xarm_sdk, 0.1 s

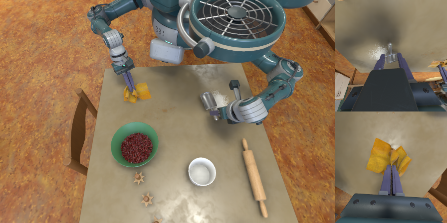R 318 -36 600, 8 30 -95, 97 -26 0, 3. L 191 331 647, -27 -41 -87, 83 -56 0, 36. Camera 580 422 1249, -37 -34 -86, -67 74 0
right.set_servo_cartesian([318.2, -35.7, 600.3, 179.9, -18.4, 75.0])
right.set_gripper_position(27)
left.set_servo_cartesian([191.4, 331.3, 647.1, 179.8, 29.8, 55.9])
left.set_gripper_position(382)

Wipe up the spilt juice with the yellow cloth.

right.set_servo_cartesian([317.7, -38.0, 597.4, 180.0, -17.8, 74.9])
right.set_gripper_position(0)
left.set_servo_cartesian([190.8, 330.4, 646.8, 179.8, 29.8, 55.9])
